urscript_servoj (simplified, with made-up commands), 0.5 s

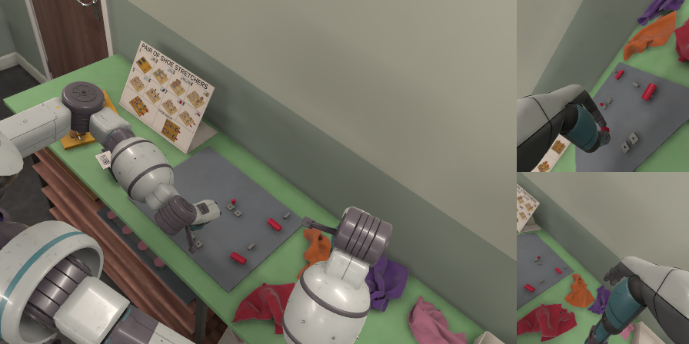R joints 30 67 47 108 75 -111 1, 465 -672 458, 0 0 -100, 100 0 0, 119, tips 21 -14 152, 30 130 154, 6 130 155. L joints 108 -1 -101 110 -138 100 -96, 538 -246 138, 16 30 -94, -93 36 -4, 0, tips 22 -44 153, 24 -74 155, 9 -55 79. Torso joints 483. Base. Camera -157 -662 1303, 63 23 -74, 46 -88 13
right: servoj([0.5319, 1.1707, 0.8263, 1.8809, 1.3075, -1.9309, 0.0093])
right: rq_move(0)
right: set_thumb([0.021, -0.014, 0.152])
right: set_index([0.030, 0.130, 0.154])
right: set_middle([0.006, 0.130, 0.155])
left: servoj([1.8770, -0.0253, -1.7665, 1.9139, -2.4131, 1.7427, -1.6710])
left: rq_move(254)
left: set_thumb([0.022, -0.044, 0.153])
left: set_index([0.024, -0.074, 0.155])
left: set_middle([0.009, -0.055, 0.079])
set_torso([0.483])
set_base([0.000, 0.000, 0.0000])

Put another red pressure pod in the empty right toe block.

right: servoj([0.5322, 1.1722, 0.8237, 1.8825, 1.3082, -1.9299, 0.0121])
left: servoj([1.8771, -0.0236, -1.7665, 1.9152, -2.4128, 1.7424, -1.6709])
left: rq_move(255)
left: set_thumb([0.023, -0.054, 0.150])
left: set_index([0.025, -0.065, 0.152])
left: set_middle([0.009, -0.056, 0.079])
set_base([0.002, 0.009, -0.0001])
